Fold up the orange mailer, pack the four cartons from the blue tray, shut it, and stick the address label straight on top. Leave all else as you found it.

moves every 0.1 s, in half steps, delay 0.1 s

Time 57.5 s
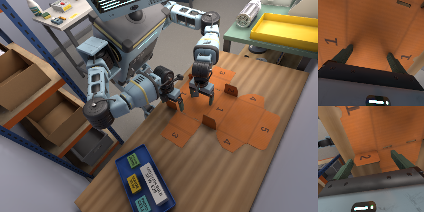C552 R483687385505600497578495438110e418625340 L520695394500600500422500563100e543631467

R512500492 L500514500
R510496492 L501516502
R510490492e502486499
R515480488 Le499500498
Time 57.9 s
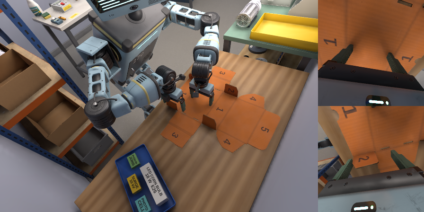C552 R485686384504600498578495437110e420625340 L520695394500600500422500562099e543632467

R521470482497500499500
R530466475
R536468471
R545472464
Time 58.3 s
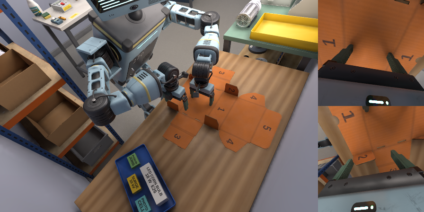C552 R490679380503600497578496437110e422620341 L521695394500600500422500562099e543631467

R550482460
R555494456
R554506454
R551520457
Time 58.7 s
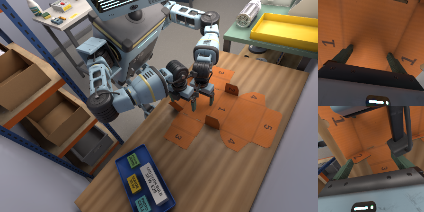C552 R499674374502600499578498437110e426619342 L521695394500600500421500562099e543631467

R543532464
R526534476
hold
R502530493
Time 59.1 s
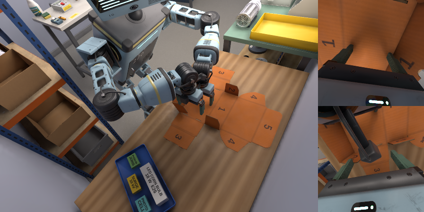C552 R506674368502600499578498437110e431619344 L521695394500600500421500562099e543631467

hold
R502530493
R510530486
R519528481
R516528484
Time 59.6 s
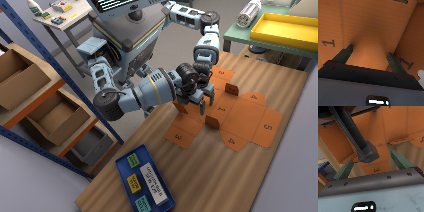C552 R506675367502600499577498437110e431620344 L521695394500600500421500562099e543631467

hold
R501522496
hold
R500522494
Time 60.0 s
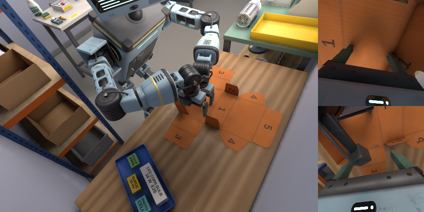C552 R508675366502600498577497437109e432620344 L521695394500600500421500562099e543631467

R511522488
R519522481e503500501
hold
R504514494
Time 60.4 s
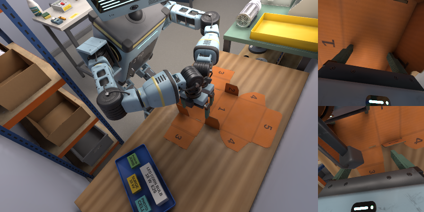C552 R511676364503600498577496437109e434620345 L521695394500600500421500562099e543631467

hold
hold
R511514488
R519514481
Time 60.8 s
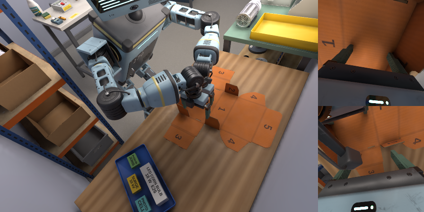C552 R512677363503600497577496437110e434620345 L521695394500600500421500562099e543631467

R516510486
hold
hold
R501504497499500498500
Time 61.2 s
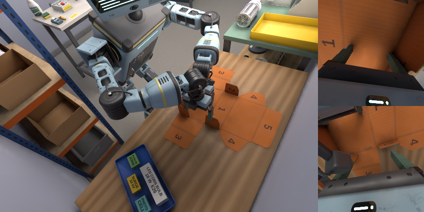C552 R514678361504600497578495437110e436620345 L521695394500600500421500562099e543631467

L498508501500502500471
L498472501
L496428501500502500460
L492402507500500500467
L482408515501500502471e504444507
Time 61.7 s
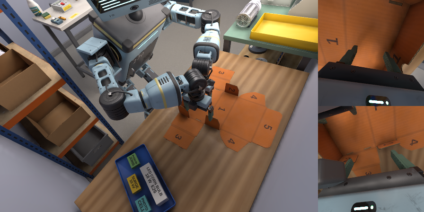C552 R514678361504600497578495437110e435620345 L520685394500600500422500562062e544625468

L464428529e508454512
L445456542
L442494547
L450522540500500500488
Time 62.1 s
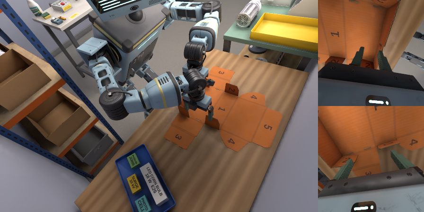C552 R514678361504600497578495437110e435621345 L513672401500600500422499562040e546619470

L470558523
R503500497500500500500 L490582508502500499490
R521490487506500504500 L500584500e496540495
R538480474510500509500 L501572497e497532499
